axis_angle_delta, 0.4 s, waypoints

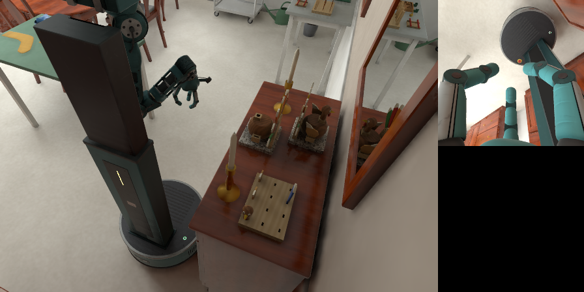R 254 -82 78, -7 12 -99, -98 -18 5, 43, tips 0 -30 152, 26 15 152, -26 15 152. Base. Camera -593 -582 899, 61 24 -76, 39 -92 3

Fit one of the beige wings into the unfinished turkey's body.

position: 0.1 0.0 0.0; gripper: 4.3; thumb: 0.0 0.0 0.0; index: 0.0 0.0 0.0; middle: 0.0 0.0 0.0
base: -4.0 0.0 0.1
